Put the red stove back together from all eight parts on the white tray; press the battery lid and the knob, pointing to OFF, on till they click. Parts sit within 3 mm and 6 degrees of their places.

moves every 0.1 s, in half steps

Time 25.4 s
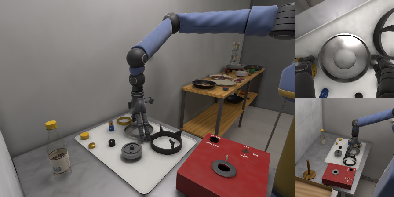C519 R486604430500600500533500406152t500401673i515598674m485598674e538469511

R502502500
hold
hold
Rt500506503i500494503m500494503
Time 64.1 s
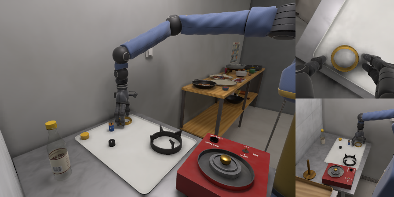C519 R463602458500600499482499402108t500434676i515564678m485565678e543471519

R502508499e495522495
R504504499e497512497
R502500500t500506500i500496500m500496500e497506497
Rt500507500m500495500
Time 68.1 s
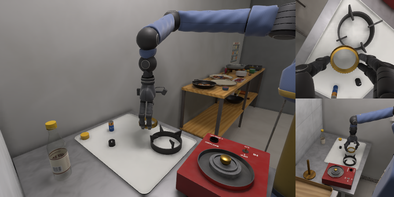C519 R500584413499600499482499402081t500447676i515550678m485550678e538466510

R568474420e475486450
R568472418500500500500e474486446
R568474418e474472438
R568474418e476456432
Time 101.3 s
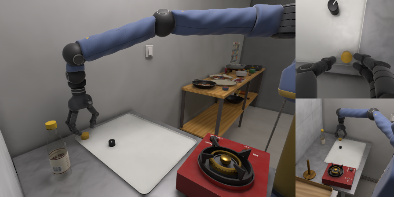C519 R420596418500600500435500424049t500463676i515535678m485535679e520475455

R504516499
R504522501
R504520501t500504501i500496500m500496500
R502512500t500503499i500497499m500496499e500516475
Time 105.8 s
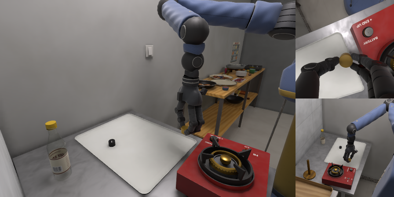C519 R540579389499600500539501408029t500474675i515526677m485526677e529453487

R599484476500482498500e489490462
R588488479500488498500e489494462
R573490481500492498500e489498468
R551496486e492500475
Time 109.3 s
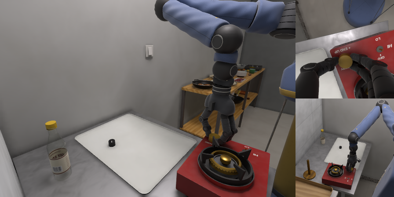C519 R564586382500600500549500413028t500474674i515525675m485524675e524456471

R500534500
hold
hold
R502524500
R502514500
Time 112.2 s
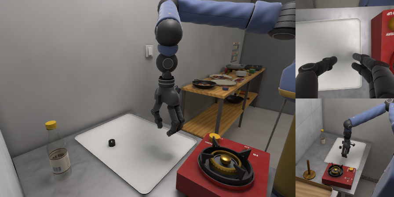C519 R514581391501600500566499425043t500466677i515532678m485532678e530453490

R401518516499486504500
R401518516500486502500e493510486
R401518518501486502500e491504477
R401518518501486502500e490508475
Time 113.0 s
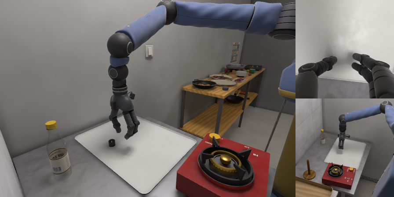C519 R468590400501600500580499440043t500466677i515532678m485532678e526460481

R429518511501496502500
R453512505
R474510504
R487506501
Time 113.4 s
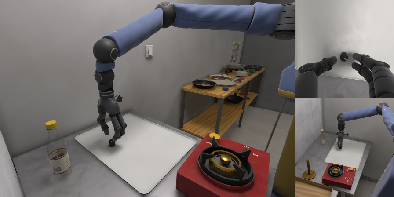C519 R456594402501600500581499442043t500466677i515532678m485532678e524463475

R496504499
R500500498500500502500
hold
hold
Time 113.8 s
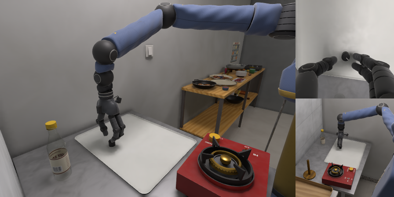C519 R455595402500600500581500442043t500466677i515532678m485532678e524464475

R504510501
R502522500
R502524500
R502520499t500505499i500496500m500497500
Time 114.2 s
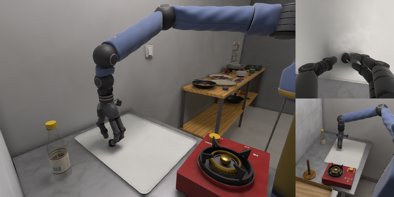C519 R455599402500600500581500442043t500466677i515532678m485532678e524466474

R502514499t500506499m500496500
R502508499t500505500i500496500
R502504499t500503500i500496500m500496500
Rt500501500i500499500m500499500
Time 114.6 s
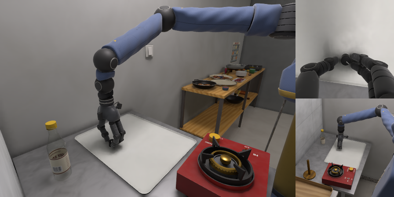C519 R455602402500600500581500442034t500472676i515528678m485529678e523468474

R502498500t500507498i500494499m500495499
Rt500504500i500496500m500496500
hold
Rt500502501i500497501m500497501
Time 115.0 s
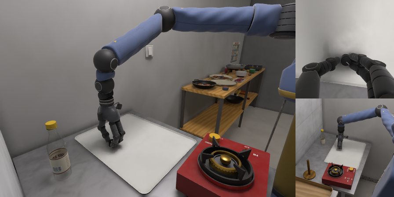C519 R455603402500600500581500442025t500476676i515524677m485524677e523468474

Rt500503501i500496501m500497501
Rt500504500i500496500m500496500
Rt500499500i500500499m500495500
Rt500505498i500495498m500496499
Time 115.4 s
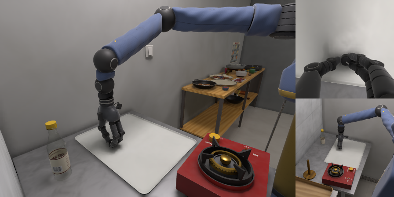C519 R455603402500600500581500442022t500477677i515522678m485522678e523468474

Rt500516494i500487496m500489496
Rt500522491i500484494m500486494
Ri500485495
Ri500485495
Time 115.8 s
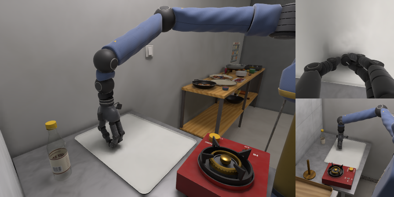C519 R455603402500600500581500442018t500479676i515520678m485520678e523468474

Rt500519492m500486495
hold
hold
R502484499
R504466499
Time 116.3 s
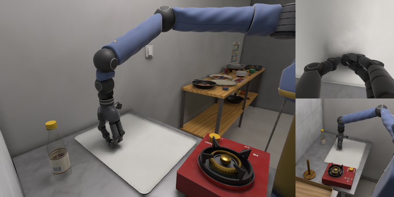C519 R455602402500600500581500442018t500479676i515520678m485520678e523468474

R516444496e504472507
R531430493500504500500
R551424486500508500500t500520492i500483494m500485495
R571430479500512500500t500523490i500481493m500483493
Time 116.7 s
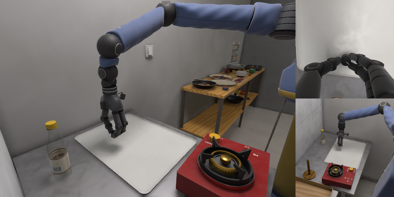C519 R460590401499600500580500440018t500479676i515520678m485520678e526460480

R587444475500516498500t500525488i500479492m500481492
R594458472500518498500t500526488m500480492e508486518
R599468469500520498500i500478492e505490512
R600472470500524498500e504496509
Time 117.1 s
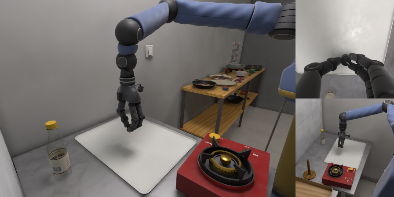C519 R481578394499600500570501429018t500480676i515520678m485520677e528456486

R602478470500524498500e502500507
R602480470500522498500e501498502
R603478468500522498500
R605478469500524498500
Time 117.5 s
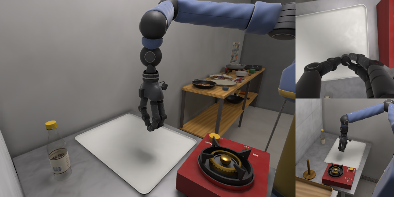C519 R504574388499600500557501418017t500480676i515520678m485520677e529455488

R603480468500524498500e497492489
R603480468500524498500e498468477
R602480470500522498500e497466470
R602478470499522498500e497482472
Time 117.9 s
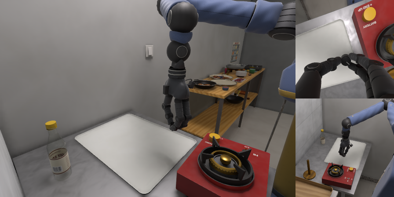C519 R526570381498600500541501409017t500480676i515520678m485520677e529449483

R602480470499524498500e494488474
R602480470500524498500e491490463
R603480468500522498500e490488456
R603480468500522498500e490490450
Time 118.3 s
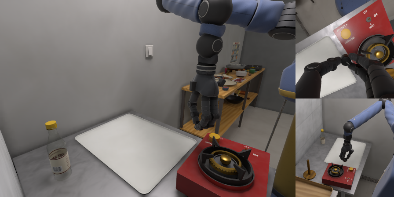C519 R548566375498600500524500403017t500480676i515520678m485520677e527445474

R603482468500522498500e489492444
R603490468500522498500e489488437
R600506470500518498500
R594520470499514498500
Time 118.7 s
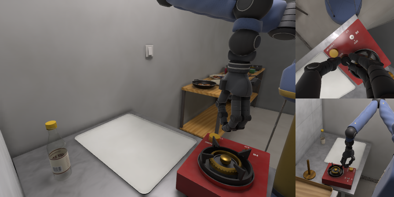C519 R570564368499600500508500400017t500480676i515520678m485520677e525442457

R573538479499510498500
R547550487
R526544494500502498500t500524490i500480492m500482493e492532473
R511530499t500519492i500483494m500485495
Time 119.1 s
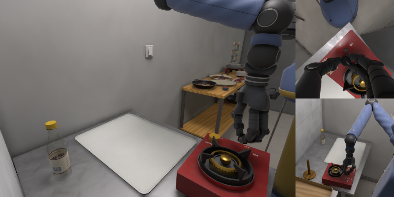C519 R581573365499600500504500400017t500480676i515520678m485520677e522449444

R504516499t500522491i500481493m500483494
R502508499t500518493i500484494m500486495
hold
hold
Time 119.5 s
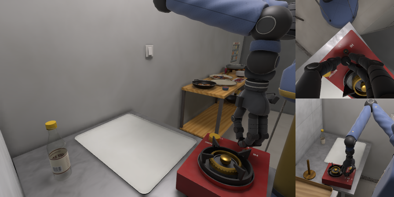C519 R582577365500600500503500400018t500479676i515520678m485520678e522451443

hold
R513500499500502500500
R523504500
R522510502500502500500
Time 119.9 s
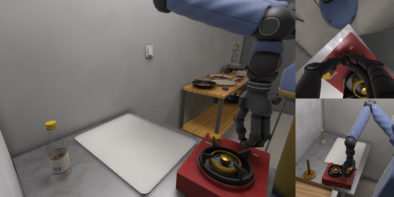C519 R584578365500600500502500400018t500479676i515520678m485520678e522451441

R518514501
R510516501
R504514499
R502514499
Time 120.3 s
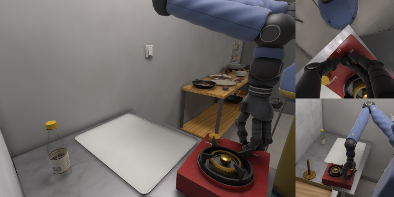C519 R586582365500600500501500400018t500479676i515520678m485520678e521455439

R502514499
R502510500
R502506500
R502506499t500521491i500482493m500484494
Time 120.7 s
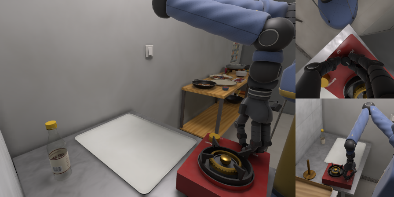C519 R586584365500600500501500400018t500479676i515520678m485520677e521457439

Rt500524489i500481492m500482493
Rt500527487i500479491m500480492
Ri500479492
Rt500526488
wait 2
R502510499
R502516499
R502524499
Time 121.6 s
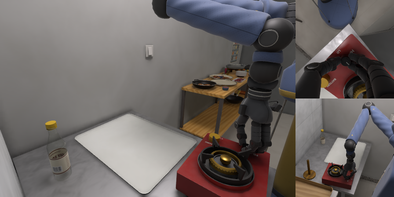C519 R586584365500600500502500400017t500480676i515520677m485519677e521457439

R502530500e496520499
R502532499
R502534499
R502534500
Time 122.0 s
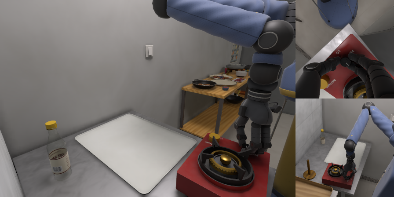C519 R586585365500600500502500400017t500478676i515518676m485517675e520458438

hold
hold
R502520500
R504512501
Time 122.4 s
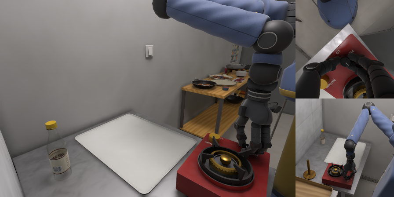C519 R586585365500600499502499400017t500478676i515518676m485517675e520458439

R504504501
R502498500
R502494500
R502494500
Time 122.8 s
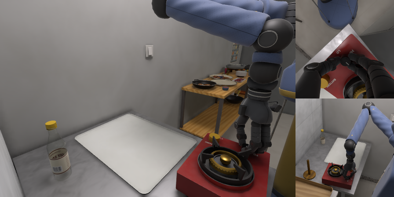C519 R586584365500600500502500400018t500478676i515519677m485518676e521457439

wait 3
Rt500514495i500489497m500490497
R502498499t500499500i500499500m500499500
Rt500499500i500501500m500501500
Rt500498500i500503500m500503500
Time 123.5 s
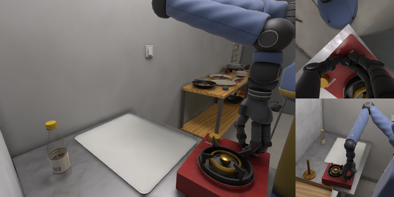C519 R586584365500600500502500400021t500476677i515520677m485520677e521457439

R502490500t500497500i500504500m500504500
R502478500t500494499i500508500m500507500
R502460499i500508500m500508500
R499446498t500496500m500506501e507458520
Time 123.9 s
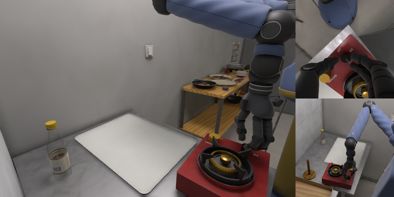C519 R586578365500600500502500400034t500470676i515528677m485527677e521454440

R489438493i500503501e511452523
R483438485e510454525
R477444484
R477452484i500499500
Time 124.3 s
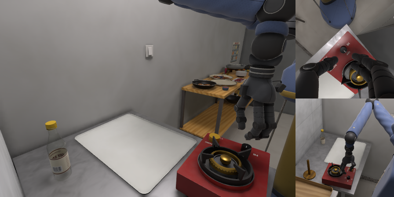C519 R581565362500600500502500400038t500469677i515530678m485529678e524443444

R483466487e509472513
R490480491e509468506
R496486493e508472502
R499490496e507476504
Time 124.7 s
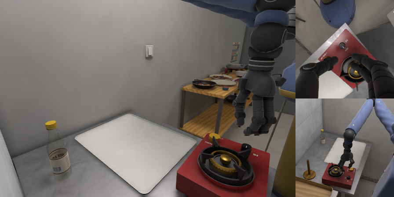C519 R579561360500600500502500400037t500469677i515529678m485529678e526435444

Re505488505
hold
R502498500
hold
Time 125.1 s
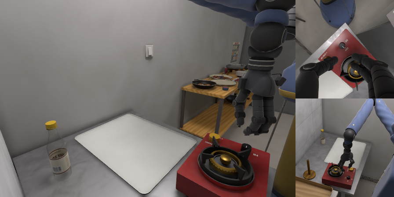C519 R578561360500600500502500400037t500469677i515529678m485529678e526433444

hold
hold
hold
hold
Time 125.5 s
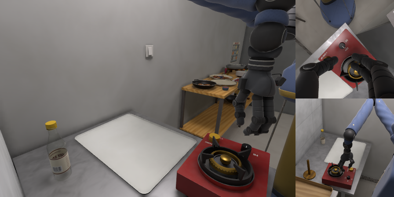C519 R578561360500600500502500400037t500469677i515529678m485529678e526433444

hold
hold
hold
hold
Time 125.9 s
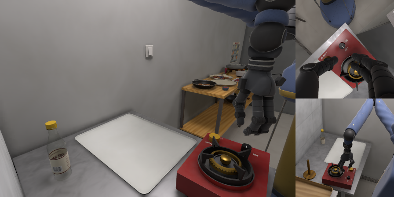C519 R578561360500600500502500400037t500469677i515529678m485529678e526433444

done
